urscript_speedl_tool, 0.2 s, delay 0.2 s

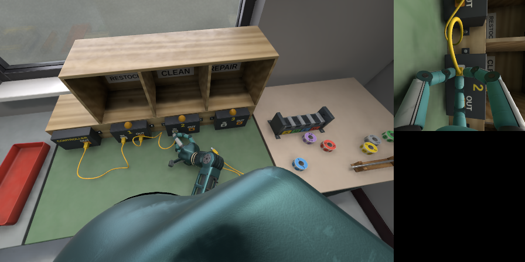R -90 654 394, -52 14 84, 42 -82 39, 10, tips 0 -17 151, 15 8 151, -5 3 148. Base. Head -43 57. Camera 704, 0 84 54, 100 0 0

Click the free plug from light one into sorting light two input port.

speedl(in_tool([0.025, -0.024, -0.037, -0.01, -0.15, -0.01]), a=5)
rq_move(238)
set_thumb([0.000, 0.005, -0.003])
set_index([-0.026, -0.015, -0.012])
set_middle([0.001, -0.002, 0.002])
set_base([0.000, 0.000, 0.00])
set_head([0.00, 0.00])
